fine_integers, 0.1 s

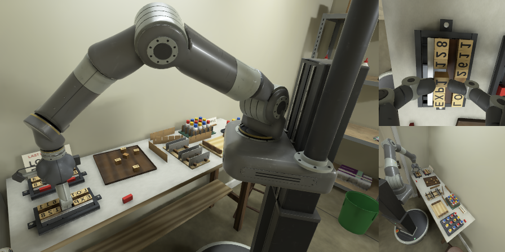R 662 213 57, 6 -3 -100, 77 -63 6, 18, tips 0 -22 158, 30 117 164, 0 19 160, -30 117 163. Base. Camera 186 667 571, 15 -91 -39, -98 -18 6
66221,21341,5722,27892,13270,590,1786,0,-2225,15780,3034,11659,16378,0,1891,16006,-3034,11652,16320,0,0,0

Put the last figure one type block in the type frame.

66118,21239,4707,28075,13326,1435,1561,0,-2127,15750,3034,11651,16386,0,1834,15917,-3034,11622,16343,24,0,0
